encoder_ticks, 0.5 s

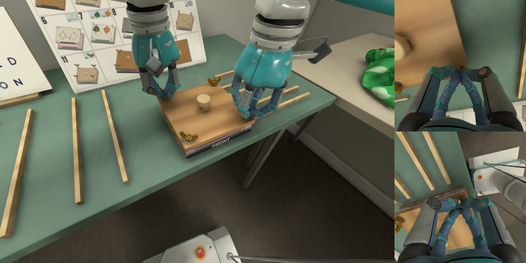R joints 37 45 -51 123 -122 101 128, 335 -204 859, 0 0 -100, -55 84 0, 6, tips 0 -10 121, 9 0 121, 0 10 121, -9 0 121. L joints 89 5 -97 62 -84 66 -161, 450 -57 859, 1 -1 -100, -59 81 -1, 2, tips 0 7 120, 9 0 121, 0 -8 121, -11 0 122. Torso joints 486. Base. Head -20 50. Camera 148 -26 1075, 60 -22 -77, -34 -94 0
2469,2564,1465,3450,657,3193,3507,6,0,-10,121,9,0,121,0,10,121,-9,0,121,3060,2108,946,2753,1096,2804,219,2,0,7,120,9,0,121,0,-8,121,-11,0,122,486,0,0,2048,1820,2617

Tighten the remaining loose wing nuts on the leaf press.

2537,2605,1416,3466,715,3158,3359,19,0,-16,123,17,0,124,0,16,123,-16,0,123,3055,2105,942,2750,1094,2802,210,0,0,2,118,-3,0,114,0,2,115,2,0,115,487,0,0,2048,1820,2617
